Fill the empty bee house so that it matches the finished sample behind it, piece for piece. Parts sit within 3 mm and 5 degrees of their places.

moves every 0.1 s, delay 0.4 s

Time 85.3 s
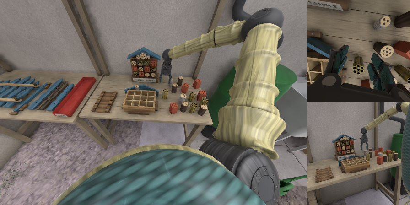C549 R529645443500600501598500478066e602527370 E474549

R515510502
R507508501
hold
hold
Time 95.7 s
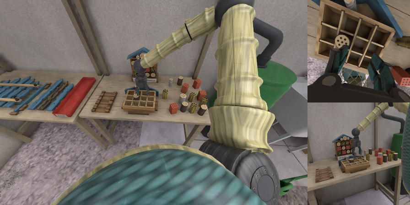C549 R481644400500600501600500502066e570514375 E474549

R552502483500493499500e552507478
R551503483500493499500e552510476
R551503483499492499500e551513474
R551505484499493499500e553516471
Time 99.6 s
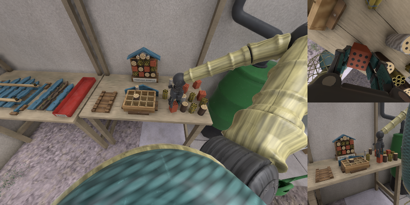C549 R539653382500600500595500531052e633528348 E474549

R449486506500507501500
R448489506500507501500e450483521
R448491505500507501500e451488520
R447492506501507501500e449489518
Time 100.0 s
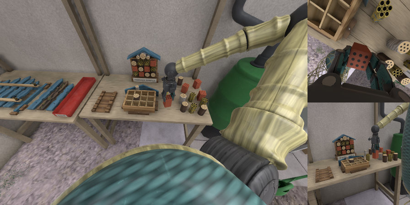C549 R524638383501600500597499524052e620516353 E474549

R448493506501507501500e450491515
R448493506500507501500e450493513
R448493506500507501500e450494512
R448494506500507501500e450496510
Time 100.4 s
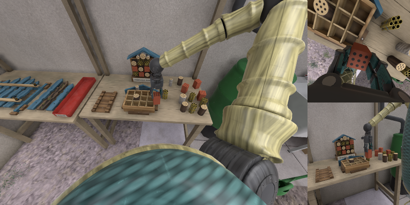C549 R500634386501600500599499512052e592507364 E474549

R448497506501507501500e451500510
R453503506501506500500
R471515504
R489524502500501501500
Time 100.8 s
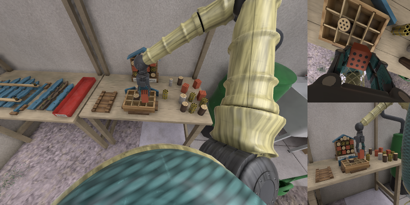C549 R477631389501600500600499501052e570504369 E474549

R500523501e493512507
R502515501e497510506
R501507500
hold
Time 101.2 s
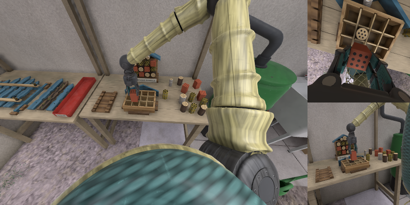C549 R462633390502600500600498495052e557505372 E474549

hold
hold
hold
hold
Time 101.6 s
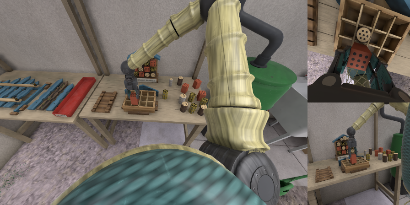C549 R461641391501600500600499495052e554509374 E474549

hold
hold
hold
hold
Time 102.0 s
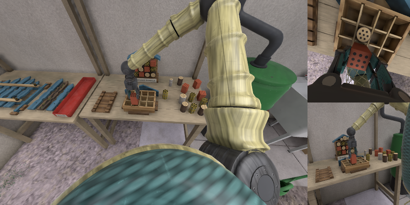C549 R461641391501600500600499495052e554509374 E474549

R499501499
R499504499
R499508500
R500510500
R500513500
R500514499e494508504
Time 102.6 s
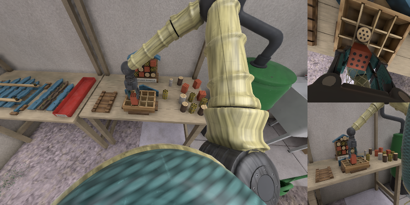C549 R461642391501600500600499495052e554509374 E474549

R500515499e494509504
R500516499e493509504
R500516500e493509505
R500515500501500500500e493508504
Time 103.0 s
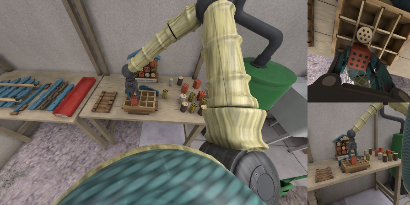C549 R461647391501600500600499495052e552511375 E474549

R500512499e494507503
R500509499
R500505500
R500504500
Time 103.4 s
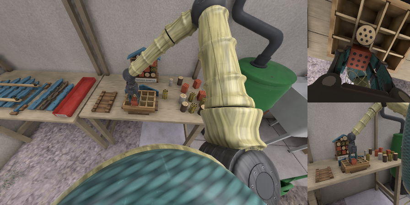C549 R461654391501600500600499495052e549515377 E474549

hold
hold
hold
hold
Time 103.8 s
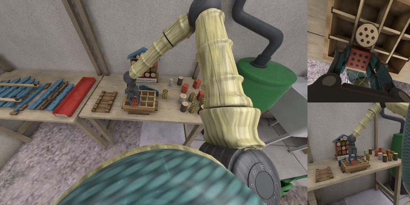C549 R461659391501600500600499495052e547518379 E474549

hold
R500500499500500500510
R500500499500500500508
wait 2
R500494500
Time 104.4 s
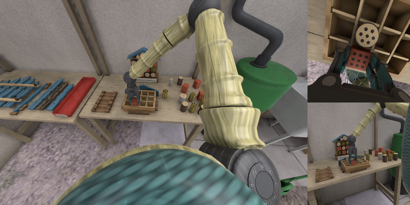C549 R461659391501600500600499495053e547518379 E474549

R500482500
R503470501500500500506e515486493
R510461504500501500500e525482490
R523467511500503500500e534486490
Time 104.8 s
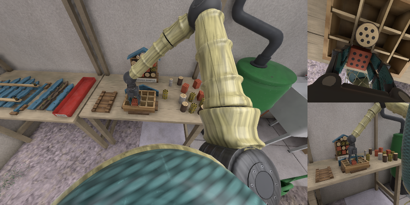C549 R461659391501600500600499495060e547518379 E474549

R538481519500506500500e541494492
R548496523499508500500e544501495
R551501525499508499500e543504495
R551502525500508499500e542505494
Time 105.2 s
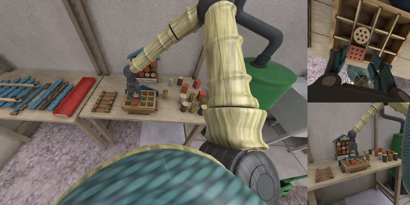C549 R464645392500600501600500493066e553512376 E474549

R549501524501508500500e540506492
R549501524501509500500e539506491
R550502524500509499500e537508491
R549503525500508499500e535508491
